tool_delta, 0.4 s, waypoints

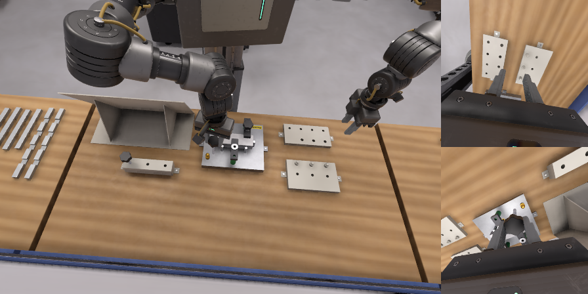R -1 661 385, -1 100 0, -95 -1 30, 36. L 453 630 436, 0 100 0, -7 0 -100, 38. Base. Camera 857, 3 88 48, 100 -3 0

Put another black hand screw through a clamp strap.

R438435503501500469464 L500500500 B500500500
